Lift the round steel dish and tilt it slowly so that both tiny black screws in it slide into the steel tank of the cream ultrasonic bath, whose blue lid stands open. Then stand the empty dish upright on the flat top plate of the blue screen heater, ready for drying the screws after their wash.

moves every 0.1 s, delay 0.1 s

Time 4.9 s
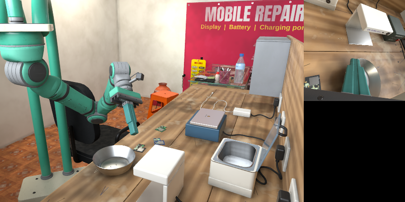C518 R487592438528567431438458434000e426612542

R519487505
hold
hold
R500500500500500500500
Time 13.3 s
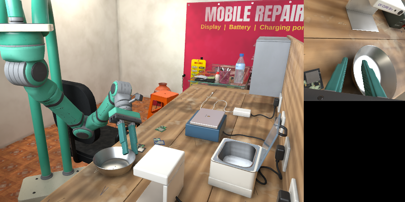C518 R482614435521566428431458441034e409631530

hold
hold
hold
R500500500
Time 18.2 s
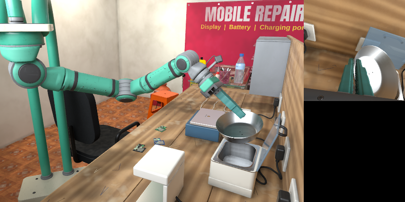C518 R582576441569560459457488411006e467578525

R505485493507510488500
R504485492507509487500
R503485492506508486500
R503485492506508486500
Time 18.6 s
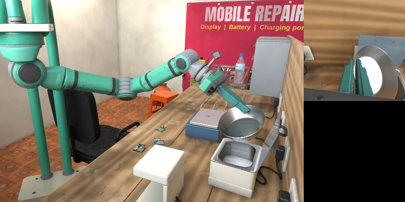C518 R584570438573552455444507417006e467576526

R503486493506508486500
R502486492505508486500
R501487491505508486500
R501487491505507485500
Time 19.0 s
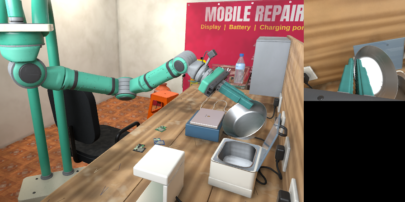C518 R585564435577541451438527426006e466577527

R500487491504506484500
R498488492503506484500
R497489493503506484500
R496491493504506484500
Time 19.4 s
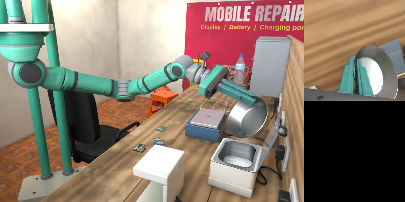C518 R585558431580528446440546435006e464580528

R495493492503505484500
R492496493503505484500e491512505
R490500494503505483500e489514506
R487501496502504483500
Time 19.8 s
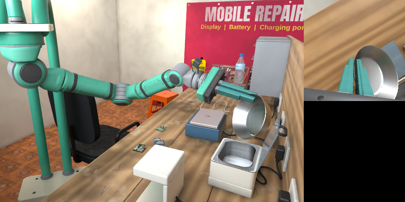C518 R583556428580512441448563442006e460585530

R485503495502504484500
R483503496502504484500
R482504495503504484500
R484504495504503485500
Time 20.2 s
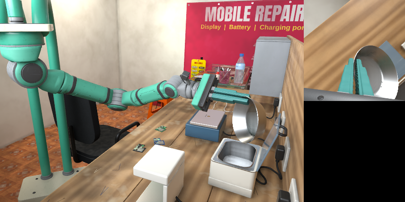C518 R577557426578496437462577448006e454593532

R486503496505503487500
R489503496505502491500
R493502498503502494500
R496501498502501497500
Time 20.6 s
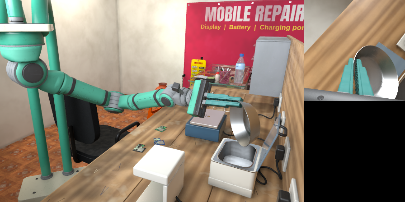C518 R571558424574486434476586455006e450597534

hold
hold
hold
R497501499502501498500
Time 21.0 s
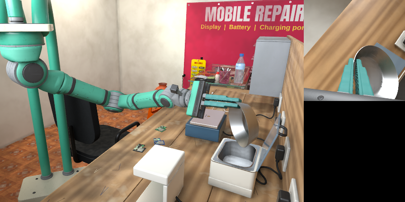C518 R570559424573486433477587457006e450596535

R494502497504501495500e498500503
R491503495507501493500e498499503
R489503493509502492500e499492507
R488502492512503491500e502483511
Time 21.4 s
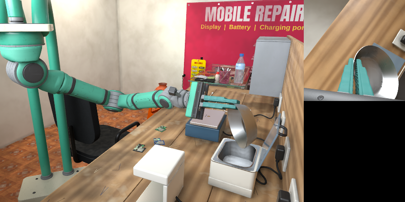C518 R568560422571486431482591463006e449595536

R487503489514503490500e504478512
R487503488515503490500e505476511
R488503489516503490500e506473511
R488503489516503490500e507469511
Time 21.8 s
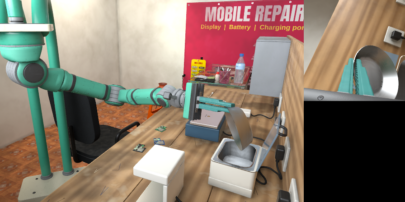C518 R563561418567491426494598482006e450588540

R488503489515503490500e507468510
R489504490515503490500e506471508
R489505491514503490500e505475506
R488506491514504489500e504477505
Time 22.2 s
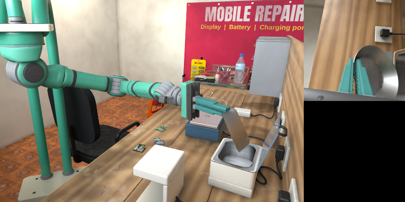C518 R558563414563499422508600506006e453576544

R488507492514504488500e503478505
R489508494514504488500e502480504
R490508495513504488500
R490508495512503487500
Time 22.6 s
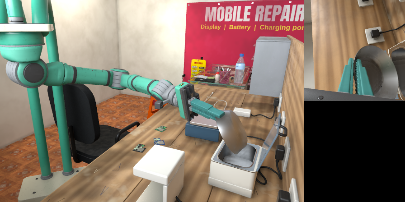C518 R553566410559506420524594525006e454567546

R491508495512503486500e500494501
R492509496512503486500e500498501
R493509498511504486500e499500502
R493510499510504485500
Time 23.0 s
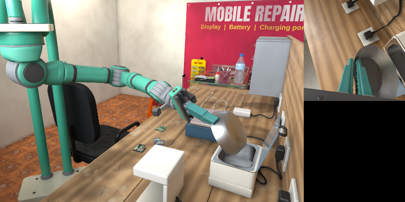C518 R549570408557510419543581540006e454564547

R494510500508503485500
R495509500506502486500e494517500
R497507501504501488500e494520500
R499505501503501491500e495516499
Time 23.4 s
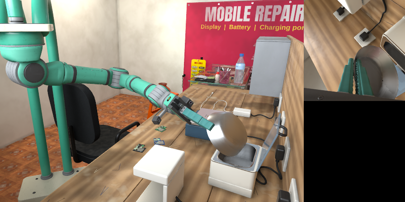C518 R547574408556509417560564547006e453568547

R499503501502501494500
hold
R500500500500500498500
hold
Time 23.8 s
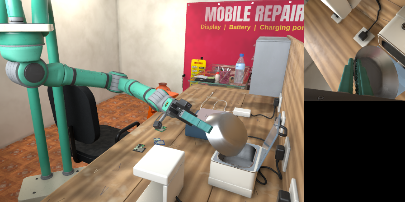C518 R546576409555506417566557548006e451573547

hold
hold
hold
hold
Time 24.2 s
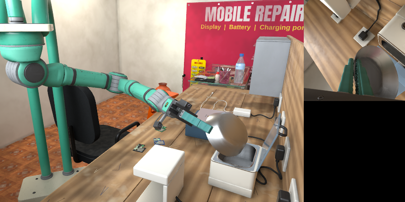C518 R546576409555506417567557548006e451573547

hold
hold
hold
hold
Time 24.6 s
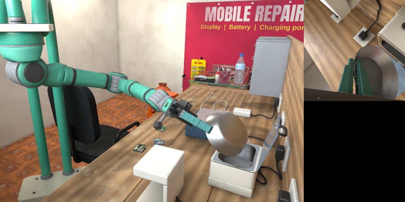C518 R546576409555506417567557548006e451573547

hold
hold
hold
hold
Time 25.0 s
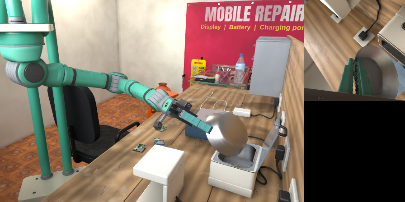C518 R546576409555506417567557548006e451573547

hold
hold
hold
hold
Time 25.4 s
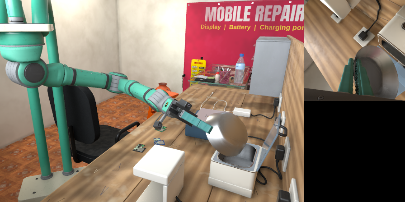C518 R546576409555506417567557548006e451573547

hold
hold
hold
hold
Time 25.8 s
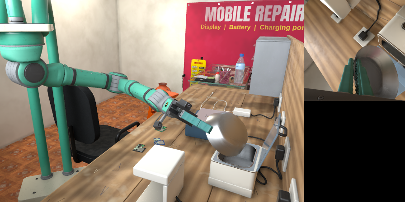C518 R546576409555506417567557548006e451573547

hold
hold
hold
hold
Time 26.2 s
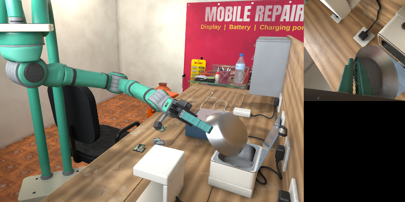C518 R546576409555506417567557548006e451573547

hold
hold
hold
hold
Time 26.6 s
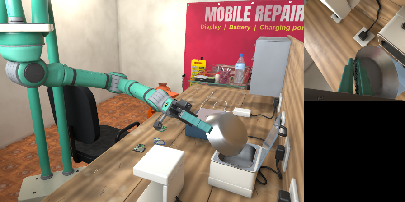C518 R546576409555506417567557548006e451573547

hold
hold
hold
hold
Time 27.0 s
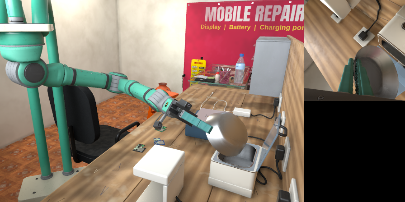C518 R546576409555506417567557548006e451573547

hold
hold
hold
hold
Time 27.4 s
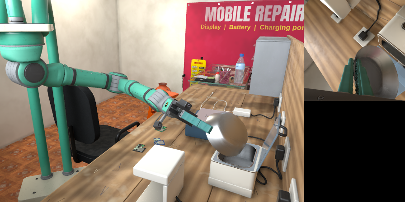C518 R546576409555506417567557548006e451573547

hold
hold
hold
hold
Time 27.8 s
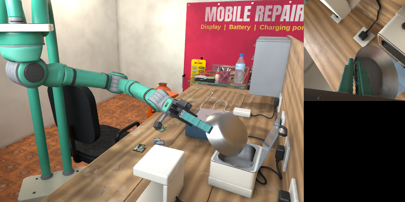C518 R546576409555506417567557548006e451573547

hold
hold
hold
hold
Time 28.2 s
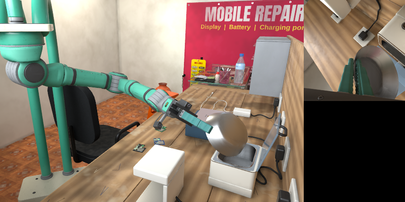C518 R546576409555506417567557548006e451573547

hold
hold
hold
hold
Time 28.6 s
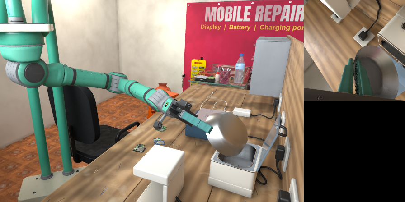C518 R546576409555506417567557548006e451573547

hold
hold
hold
hold
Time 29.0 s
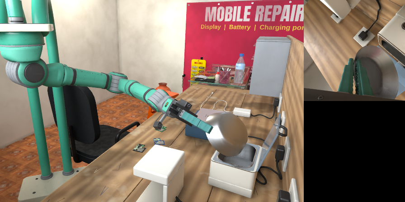C518 R546576409555506417567557548006e451573547

hold
hold
hold
hold
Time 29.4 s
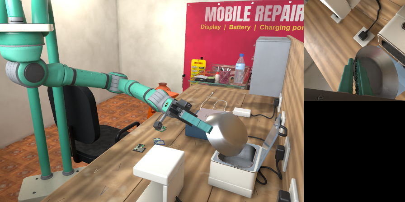C518 R546576409555506417567557548006e451573547

hold
hold
hold
hold
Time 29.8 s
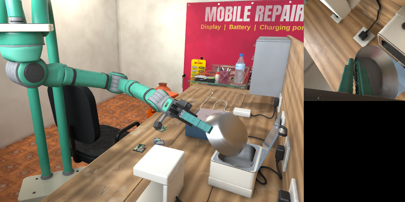C518 R546576409555506417567557548006e451573547

hold
hold
hold
hold
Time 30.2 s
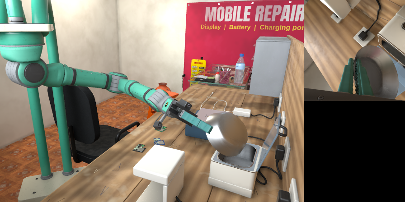C518 R546576409555506417567557548006e451573547

hold
hold
hold
hold
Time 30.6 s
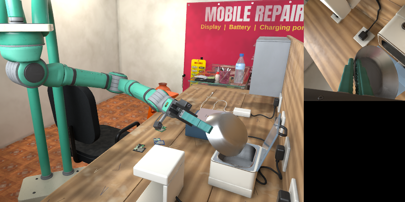C518 R546576409555506417567557548006e451573547

R500495504498498504500
R501491508496497510500
R502487513494496515500
R503485516492494519500
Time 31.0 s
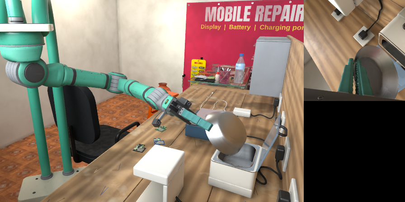C518 R547574410557507418561563548006e450573548

R505483520490492522500
R507483523488491525500
R510485526487490525500
R511487527487489525500
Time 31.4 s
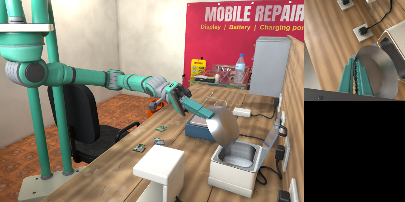C518 R549567419562515423532585542006e448571551

R512490529487488525500
R513492531487487524500e495502504
R514494532486487523500
R515496533485486523500
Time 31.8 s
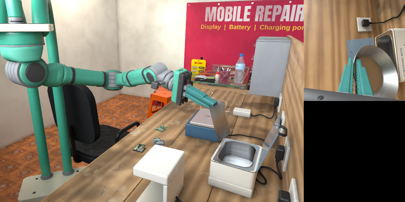C518 R553563431567524430491596525006e445572553

R515499535485485522500
R514501536485484522500
R514503537485484521500
R514505538485484520500
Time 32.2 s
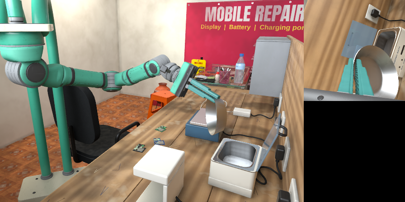C518 R559563446572533439457590497006e443574554

R513507539484483520500
R511508539484482519500
R509509538484481518500
R509511538484480518500
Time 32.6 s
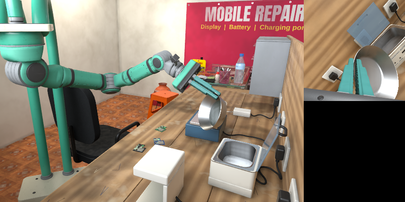C518 R564565463575541448437569464006e441577554

R507512538484480518500e495504503
R505512537483480517500e494504503
R503513536483479515500
R502514534483478514500
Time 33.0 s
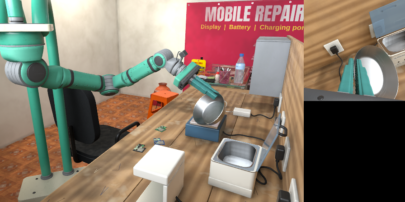C518 R566570479577549459439540432006e438580555

R500513533483478514500
R498513532483478514500
R497514530483477513500
R496514529483476512500
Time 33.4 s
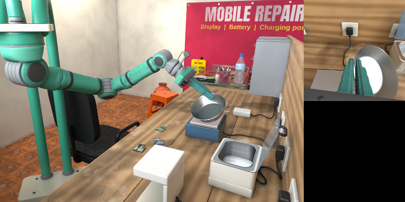C518 R566577494578555470460508409006e436585555

R495515528483476511500
R495514528483476510500
R496515528484476509500
R496516526484476508500
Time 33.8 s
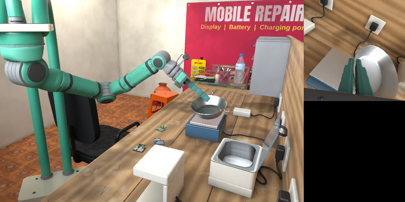C518 R564583506577561482494479402006e434590553

R497516522486478506500
R498516518489482505500
R500516513493489503500
R502514509
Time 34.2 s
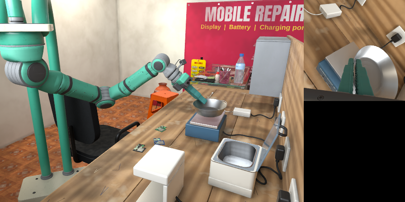C518 R562590516575566493527461412006e433596550

R502509504
hold
hold
R499499500
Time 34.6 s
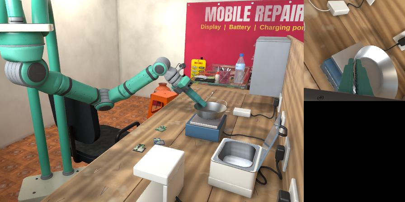C518 R563594518575566495530459414006e432598549

hold
R500499500499500500500
R500500500
R498501501500500502500
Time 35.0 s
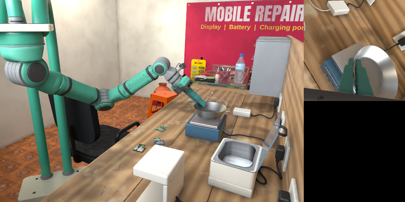C518 R563594518575566494530458414006e432598549

R498502501500500502500
R499501500
R500502500
R500502500
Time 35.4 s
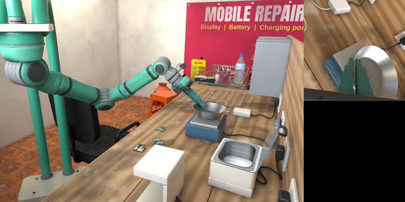C518 R562595518573568494531459414006e432598549

R500503500
R500503500
R500500500500500500500
hold
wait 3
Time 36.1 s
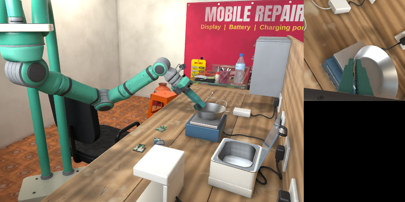C518 R562595519574567494531458414006e432599549

hold
R500500500500500500530
hold
R500500499501500501500
hold
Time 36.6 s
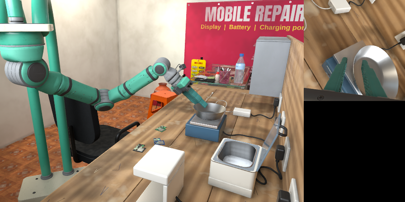C518 R562596519573568494531459414036e432599549

R500499500500500500500
R497496501
R492489501
R487480501
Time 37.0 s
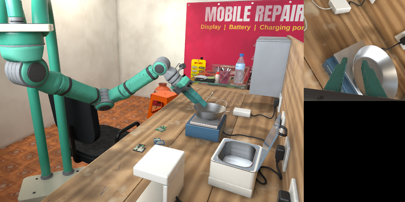C518 R561594519573568494531459414036e432598549

R482473502
R479467501
R478462502
R479463502
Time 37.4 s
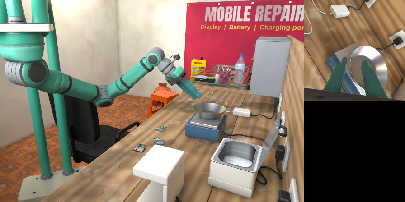C518 R554582519574568494531459414036e431594553

R482466502
R486474501
R490481501
R495489500
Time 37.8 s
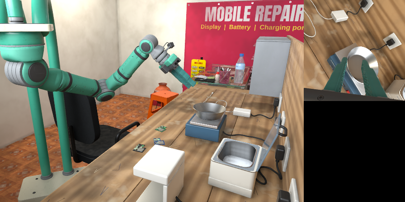C518 R546569520573568494531459414036e431587557

hold
hold
R500500500
hold
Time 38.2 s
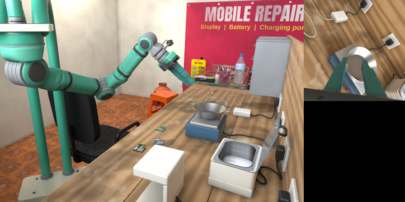C518 R546567520573568494531459414036e431585557

hold
hold
hold
hold
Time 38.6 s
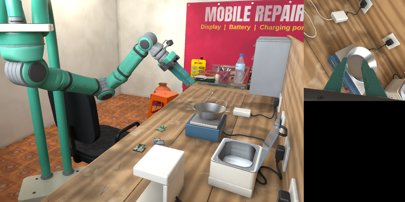C518 R546567520573568494531459414036e431585557

hold
